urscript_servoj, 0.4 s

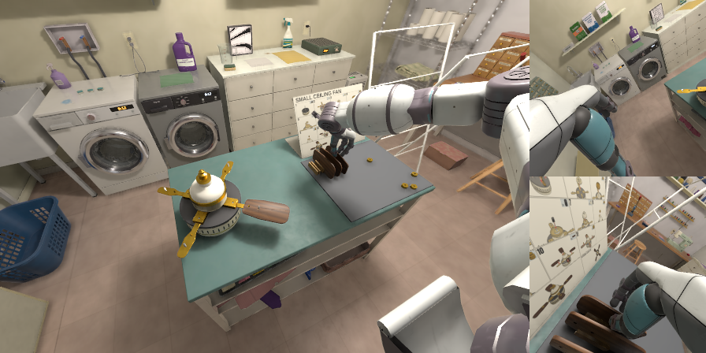R joints 108 65 -120 85 58 -80 122, 667 -655 88, -1 -1 -100, -2 -100 1, 13, tips 21 41 153, 34 74 154, 9 75 155. L joints 14 84 46 125 90 -98 31, 454 477 558, 0 0 -100, -100 0 0, 119, tips 21 14 152, 30 -130 154, 6 -130 154. Torso joints 528. Base. Head -25 46. Camera 151 -34 684, 63 -29 -72, -42 -91 0
servoj([1.8924, 1.1343, -2.1019, 1.4912, 1.0200, -1.3911, 2.1301]) # right
rq_move(227) # right
set_thumb([0.021, 0.041, 0.153]) # right
set_index([0.034, 0.074, 0.154]) # right
set_middle([0.009, 0.075, 0.155]) # right
servoj([0.2363, 1.4624, 0.8002, 2.1791, 1.5651, -1.7098, 0.5334]) # left
rq_move(0) # left
set_thumb([0.021, 0.014, 0.152]) # left
set_index([0.030, -0.130, 0.154]) # left
set_middle([0.006, -0.130, 0.154]) # left
set_torso([0.528])
set_base([0.000, 0.000, 0.0000])
set_head([-0.4373, 0.8043])

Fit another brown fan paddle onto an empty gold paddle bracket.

servoj([1.8884, 1.1327, -2.1015, 1.4887, 1.0191, -1.3875, 2.1315]) # right
rq_move(241) # right
set_thumb([0.021, 0.046, 0.153]) # right
set_index([0.034, 0.070, 0.154]) # right
set_middle([0.009, 0.070, 0.155]) # right
set_base([0.000, 0.000, 0.0004])
set_head([-0.4361, 0.8040])
